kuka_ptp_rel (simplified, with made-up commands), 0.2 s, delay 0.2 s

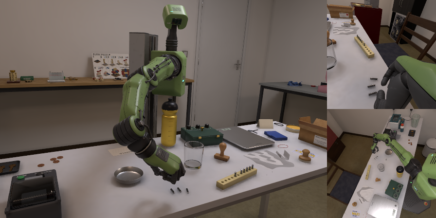R joints -55 88 31 81 100, 233 -669 802, -7 41 -91, 100 6 -4, 4, tips 18 33 106, 18 61 108, 6 43 74, -10 40 66. Torso joints 567. Base. Camera 403 -1352 1196, -27 93 -24, 96 28 4

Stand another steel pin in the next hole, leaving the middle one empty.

PTP_REL {A1 -0.13, A2 -0.33, A3 0.86, A4 -0.95, A5 -0.35}
GRIP(4.1)
SET_torso({t1 -17.4})
